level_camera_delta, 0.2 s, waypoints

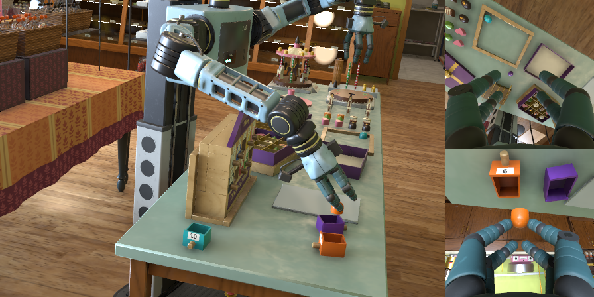R 302 462 1115, 64 77 -2, 4 -1 100, 19, tips 19 -17 131, 19 18 131, -19 10 129, -19 -10 129. L 459 264 1834, 1 100 0, 19 0 -98, 54, tips 19 36 131, 19 -35 131, -19 -35 131, -19 36 131. Base. Camera 582, 3 32 95, 100 -9 0

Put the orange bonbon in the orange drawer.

R496523478499500500486t500504499i500495498m500501500r500500500 L500500501500500500499t500499499i500500500m500499500r500499500 B500500500
